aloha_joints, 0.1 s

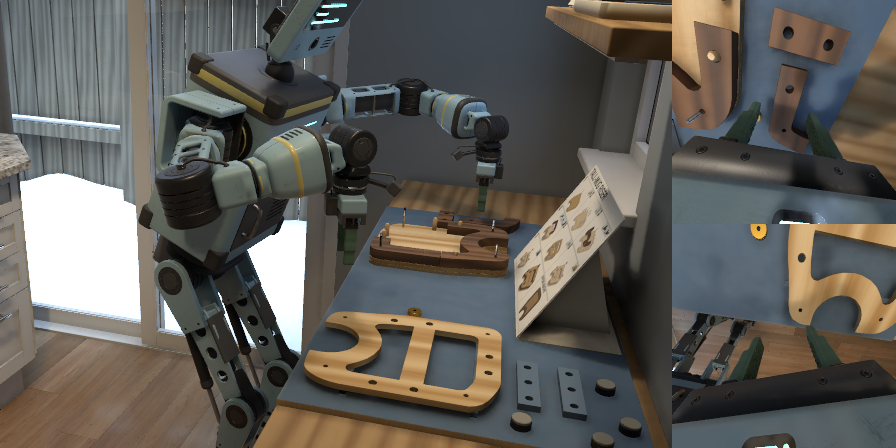R joints 102 67 -68 121 -86 103 21, 407 -327 156, 0 0 -100, 52 -85 0, 60. L joints 121 54 -106 88 96 -83 43, 539 360 90, 0 0 -100, -16 99 0, 64. Torso joints 450. Base. Camera 844 -1481 638, -35 88 -33, 92 39 5
[2.115, 0.936, -1.845, 1.541, 1.673, -1.441, 0.746, 0.58, 1.776, 1.172, -1.185, 2.103, -1.509, 1.801, 0.374, 0.55, 0.450, 0.000, 0.000, 0.000]

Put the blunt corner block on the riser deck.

[2.109, 0.937, -1.846, 1.542, 1.670, -1.435, 0.747, 0.58, 1.776, 1.172, -1.185, 2.103, -1.509, 1.801, 0.374, 0.55, 0.450, 0.000, 0.000, 0.000]
